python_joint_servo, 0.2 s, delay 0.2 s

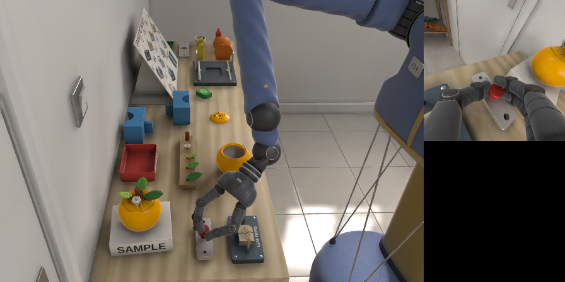R joints 105 10 -131 111 -20 -47 -146, 817 167 53, 71 40 -58, 63 -73 27, 12, tips 0 -18 176, 15 7 174, -15 24 179. Torso joints 639. Camera 968 844 858, -18 -78 -60, -98 21 3
arm.servo_j([1.841, 0.179, -2.295, 1.939, -0.347, -0.821, -2.547])
arm.gripper.move(0.012)
arm.move_thumb(0.000, -0.018, 0.176)
arm.move_index(0.015, 0.007, 0.174)
arm.move_middle(-0.015, 0.024, 0.179)
torso.move(0.639)

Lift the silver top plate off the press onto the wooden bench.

arm.servo_j([1.843, 0.180, -2.293, 1.940, -0.350, -0.819, -2.544])
arm.gripper.move(0.014)
arm.move_thumb(0.000, -0.020, 0.176)
arm.move_index(0.015, 0.009, 0.174)
arm.move_middle(-0.015, 0.026, 0.179)
